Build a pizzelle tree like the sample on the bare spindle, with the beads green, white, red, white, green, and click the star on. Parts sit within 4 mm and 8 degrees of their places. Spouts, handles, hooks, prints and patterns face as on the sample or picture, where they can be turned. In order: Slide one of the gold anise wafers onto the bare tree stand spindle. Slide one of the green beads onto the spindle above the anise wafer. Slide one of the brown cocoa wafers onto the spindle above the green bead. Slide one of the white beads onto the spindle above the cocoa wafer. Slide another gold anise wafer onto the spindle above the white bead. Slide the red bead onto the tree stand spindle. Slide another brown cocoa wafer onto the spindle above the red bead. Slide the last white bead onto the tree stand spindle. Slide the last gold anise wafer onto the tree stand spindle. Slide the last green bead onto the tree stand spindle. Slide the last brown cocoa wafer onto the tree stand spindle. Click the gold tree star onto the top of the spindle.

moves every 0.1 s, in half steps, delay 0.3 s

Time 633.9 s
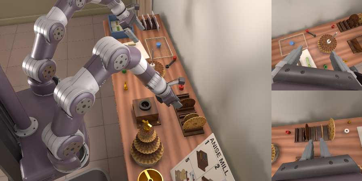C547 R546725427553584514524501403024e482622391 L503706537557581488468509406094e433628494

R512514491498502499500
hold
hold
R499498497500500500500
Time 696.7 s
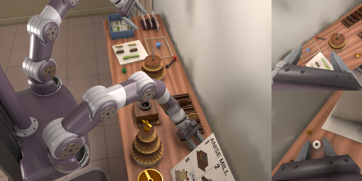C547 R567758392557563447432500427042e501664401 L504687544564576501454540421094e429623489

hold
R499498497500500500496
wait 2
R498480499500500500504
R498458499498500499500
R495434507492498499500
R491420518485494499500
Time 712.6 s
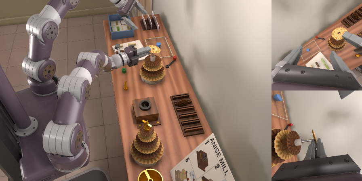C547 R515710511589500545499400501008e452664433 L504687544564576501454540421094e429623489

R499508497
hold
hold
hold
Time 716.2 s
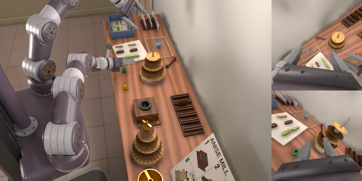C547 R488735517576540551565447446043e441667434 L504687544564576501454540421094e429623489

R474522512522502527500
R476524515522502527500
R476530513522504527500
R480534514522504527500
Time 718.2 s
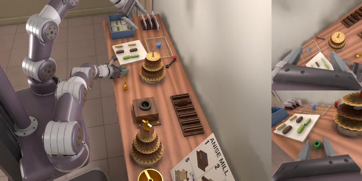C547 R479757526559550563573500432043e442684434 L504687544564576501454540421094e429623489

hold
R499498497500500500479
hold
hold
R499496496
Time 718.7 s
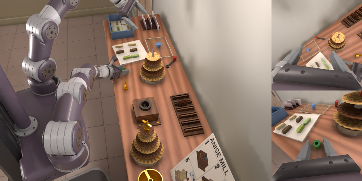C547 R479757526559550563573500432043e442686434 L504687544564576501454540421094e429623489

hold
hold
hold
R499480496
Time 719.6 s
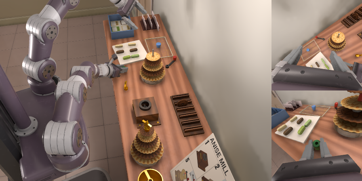C547 R479753526559550564573500432024e442681434 L504687544564576501454540421094e429623489

R558412493500510500500
R556414492500510500500
R556414492500510500500
R553416493500510500500
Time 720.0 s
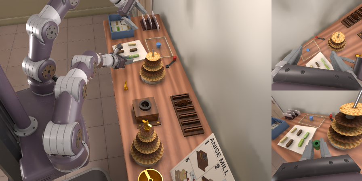C547 R489736525562550560570500428024e447667434 L504687544564576501454540421094e429623489

R553416493500508500500
R551420493500508500500
R539438493500508500500
R525458494
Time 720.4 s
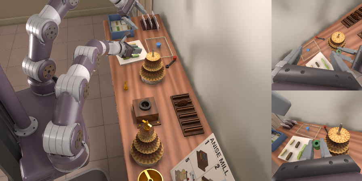C547 R501718525566550556565501424024e452655432 L504687544564576501454540421094e429623489

R512478496501502498500
hold
hold
hold
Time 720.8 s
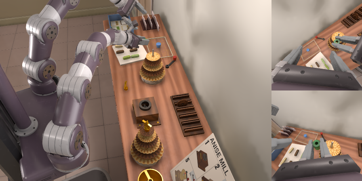C547 R510705524568551553561501421024e455649430 L504687544564576501454540421094e429623489

R519500477
R538504458
R545506452
R536510458
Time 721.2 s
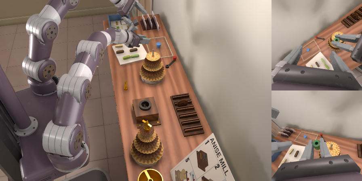C547 R511704524569550553561500421024e456649430 L504687544564576501454540421094e429623489

R520516473
R507518487
R499512496
R499502497
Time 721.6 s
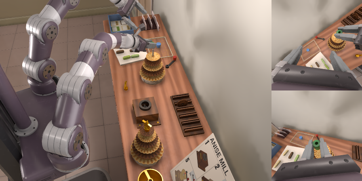C547 R519706516568550553561500421024e460645426 L504687544564576501454540421094e429623489

hold
hold
R499512497
R499528497
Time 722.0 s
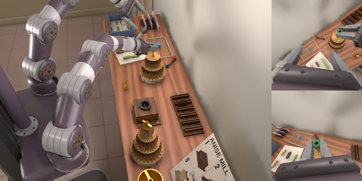C547 R520709515569550553561500421024e461646426 L504688544564576501454540421094e429623489

R499534497
R499532497
R499522497
R497512497500500500512
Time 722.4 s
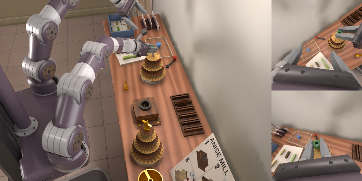C547 R520713515569550553561500421024e461650427 L504687544564576501454540421094e429623489

R498504495
hold
hold
hold
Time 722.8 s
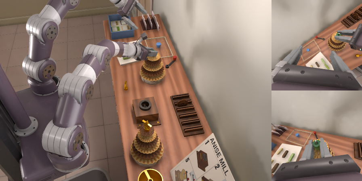C547 R520718515569550553561500421025e461652428 L504687544564576501454540421094e429623489

R499498497
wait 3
R485492484
R468488470
R457488449500502500500
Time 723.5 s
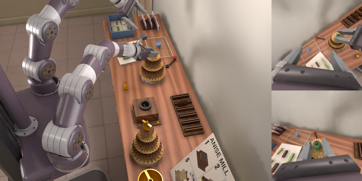C547 R520718515569550552561500421036e461653428 L504687544564576501454540421094e429623489

R455494429499506504500
R472508412497514508500
R495526401495520509484
R512536394495522509500
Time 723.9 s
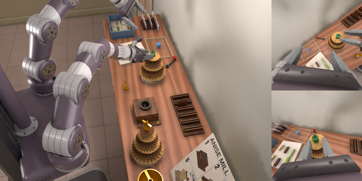C547 R512716505569551551559501420036e457644422 L504687544564576501454540421094e429623489

R523538394494524511500
R532536397494524511500
R539538401494524511500
R549538409494524511500
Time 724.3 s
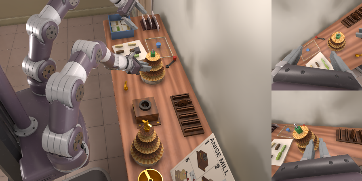C547 R513723484572557539547502412020e457639416 L504688544564576501454540421094e429623489

R560538415493526513500
R570538423494524511500
R577536434497522509500
R579536445497520509500
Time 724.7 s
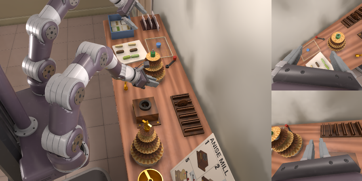C547 R522730467573564526533502406020e461638412 L504687544564576501454540421094e429623489

R574536458495516507500
R557532476497510503500
R535522491
R514510496
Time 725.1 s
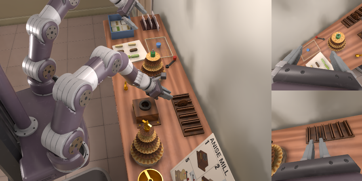C547 R539739454570570513518500402020e472643411 L504687544564576501454540421094e429623489

hold
hold
hold
hold
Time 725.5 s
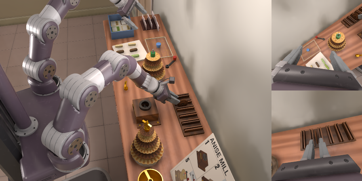C547 R546743452570571510515499401020e478648411 L504688544564576501454540421094e429623489

hold
R500498500
hold
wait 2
R505504498502500501500
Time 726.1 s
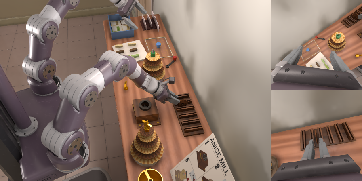C547 R546743453570570510515499401020e478648411 L504687544564576501454540421094e429623489

R511510500
R515516499
R518518498
R515514499502500501500
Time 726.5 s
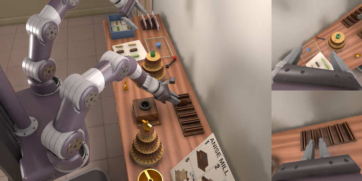C547 R547744453570571511515500401020e479649411 L504687544564576501454540421094e429623489

R509508499
R503502499
hold
R499498497
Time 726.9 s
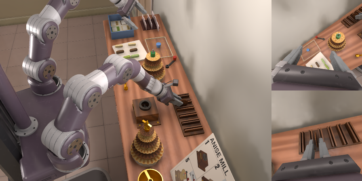C547 R550748453570571511515501401020e481653412 L504688544564576501454540421094e429623489

hold
R499498497500500500487
hold
R499498497
hold
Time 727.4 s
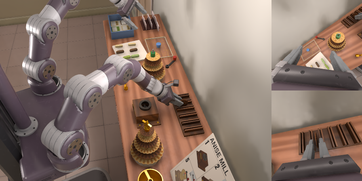C547 R550748453570571511515501401020e481653412 L504687544564576501454540421094e429623489

hold
hold
R499486497
R499472497
R499458497
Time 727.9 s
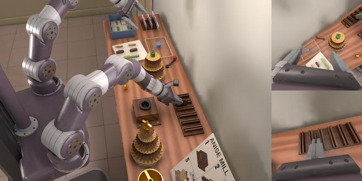C547 R550748453570571511515501401004e482653412 L504687544564576501454540421094e429623489

R496450499498498499500
R489448513490492492500
R481452529482488485500
R477458536478486479500
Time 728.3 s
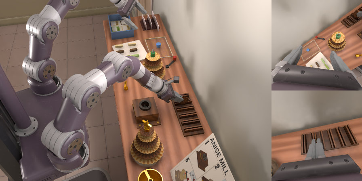C547 R550740454570571511516500401004e480647411 L504687544564576501454540421094e429623489

R473464539476484479500
R473466539476482479500
R473468539476482479500
R475466540476484479500
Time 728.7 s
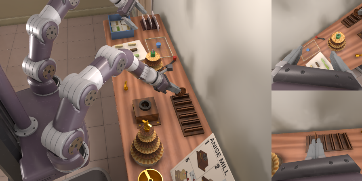C547 R546732460577564509524485404004e476645414 L504688544564576501454540421094e429623489

R473466541476484479500
R472466543476482479500
R473468541476482479500
R473466541476482477500
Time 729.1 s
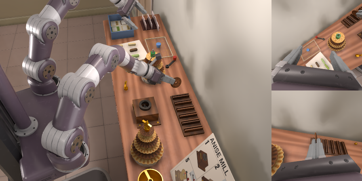C547 R541725470585553508531463413004e470646419 L504687544564576501454540421094e429623489

R473466539476484477500
R473466541476484479500
R472466543476482479500
R472466543476482479500
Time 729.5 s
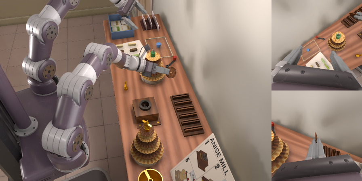C547 R535718479591540511534442426004e464648424 L504687544564576501454540421094e429623489

R472466543476482479500
R472466543476482479500
R473466541478482479500
R471470541478482479500
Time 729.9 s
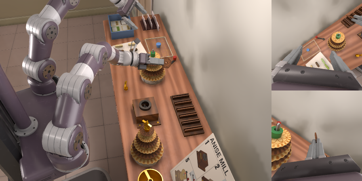C547 R529711489595528517532424443004e459651427 L504687544564576501454540421094e429623489

R473470541476482477500
R473476539476482477500
R475482536476484479500
R478488532476484479500
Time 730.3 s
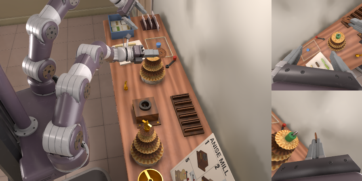C547 R522704500595515527524409465004e454654430 L504687544564576501454540421094e429623489

R479496531476482479500
R481508523478482479500
R485516518478482479500
R492518510482486485500
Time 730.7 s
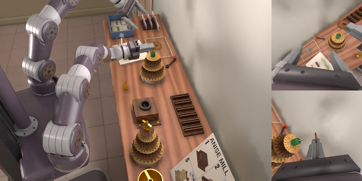C547 R518702507593506535513402482004e453656432 L504687544564576501454540421094e429623489

R497516503489490490500
R498508499
R497502497498498499500
hold
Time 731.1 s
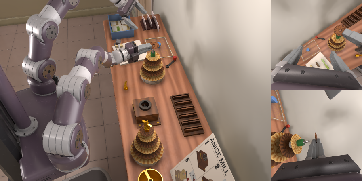C547 R516705511589501545501400498004e453660432 L504687544564576501454540421094e429623489

R499498497
hold
R501504496
R499518496
R499522497500500500505
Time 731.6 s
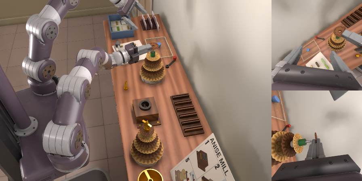C547 R515706512589500546500400500004e453661432 L504687544564576501454540421094e429623489

hold
R499500497
hold
R499500496
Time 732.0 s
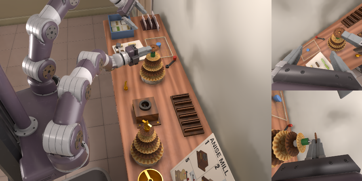C547 R515710512589500546500400500008e453664433 L504687544564576501454540421094e429623489

R499506497
R499508497
hold
hold
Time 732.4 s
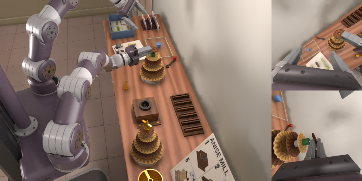C547 R515710512589500546500400500008e453664433 L504687544564576501454540421094e429623489

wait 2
R499502496
R499506497499500502500
R499512497
R499514497499500504500
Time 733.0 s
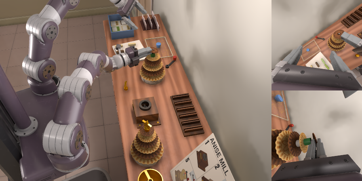C547 R515711512589500546500400500008e453666433 L504687544564576501454540421094e429623489

R499512497
R499506497499500502505
hold
hold
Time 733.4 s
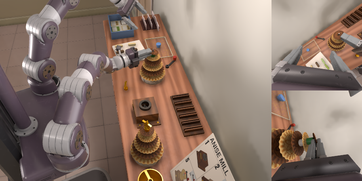C547 R515714512589502546502400501008e453667433 L504687544564576501454540421094e429623489

hold
hold
hold
R499496496
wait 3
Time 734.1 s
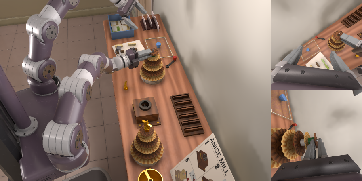C547 R515715512589503546503400501013e453668433 L504687544564576501454540421094e429623489

R486498491 L495506485496508501460
R474494482 L491518471493516502460
R471474473502500505500 L486530461488522504460
R479454465505498510500 L483536452485528505472
R503450456508496520500 L483538447486532504500
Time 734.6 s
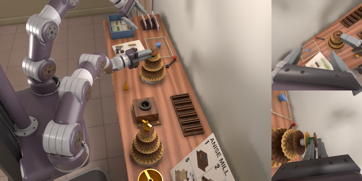C547 R515715511589503546503400501013e453667433 L504688543564577499452539421080e429623489

R526454450511494529539 L483540447484532503500
R538458448513494534500 L482540449483532505500
R540460448513492534500 L482540449483532505500
R537460449513492534500 L480538448483532505500
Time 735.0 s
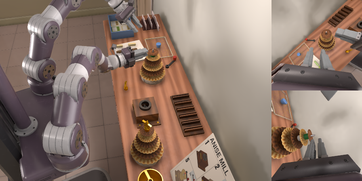C547 R511708505587509548511401498013e451652429 L501696534560577479436530429026e430627492

R535462451513494534500 L479536450483532505500
R525470458510496527500 L479538450485532505500
R516480472507498517500 L479540450485532505500
R509490486503498510500 L479538452483532505500
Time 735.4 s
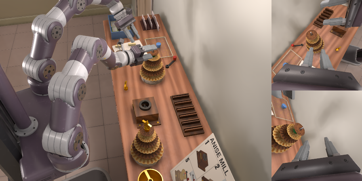C547 R520699493578527556539409489052e459631414 L496706522547575454418518446026e434636497

L479538452483532505500
L479538452484530503500
L477536451484530503500
L477536451483532505500
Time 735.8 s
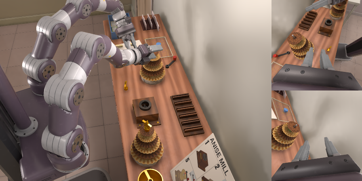C547 R523695488574533559549414486052e460626409 L492714513533571438408511463026e437642499

L479536452485532505500
L479538452485532505500
L478540454485532505500
L476548453483530505500
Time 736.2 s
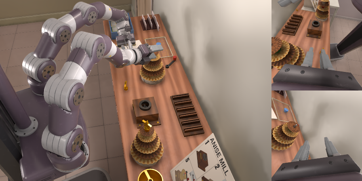C547 R523695488574533559550414487052e460626409 L488723503515563424401505485026e442652501

L477554456486528504500
L486548467491520501500
L492534480496508501500
L495516490499502502500
